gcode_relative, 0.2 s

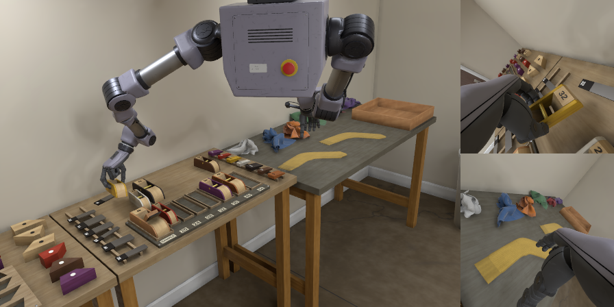R 628 -9 1017, -6 5 -100, 99 -11 -6, 96, tips 15 -12 123, 26 105 124, 5 106 125, -16 106 122, -40 102 103. L 60 681 974, -13 -8 -99, 75 -66 -4, 40, tips 15 -20 124, 23 -74 125, 5 -74 125, -12 -42 56, -28 -40 51. Base. Camera -1220 -233 1698, 88 29 -39, 28 -96 -6

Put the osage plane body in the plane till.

T2 G91 G1 X-0.9 Y-23.1 Z18.2 A-0.7 B5.4 C-5.1 S24.6
